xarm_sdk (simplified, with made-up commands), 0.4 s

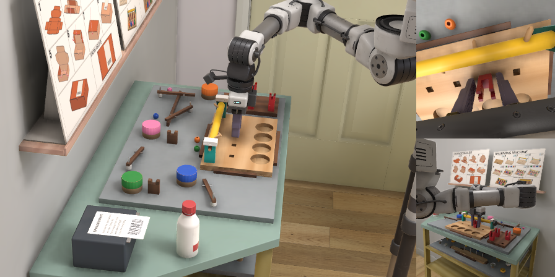R 612 128 50, 1 0 -100, 18 -98 0, 38. Base. Camera 226 1707 953, 24 -83 -50, -95 -31 4
arm.set_servo_cartesian([611.8, 128.1, 49.5, 179.9, -0.5, 10.5])
arm.set_gripper_position(293)
base.move(0.0, 0.0, 0.0)

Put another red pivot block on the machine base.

arm.set_servo_cartesian([611.8, 126.7, 90.3, 179.9, -0.4, 10.4])
base.move(0.1, 0.0, 0.0)
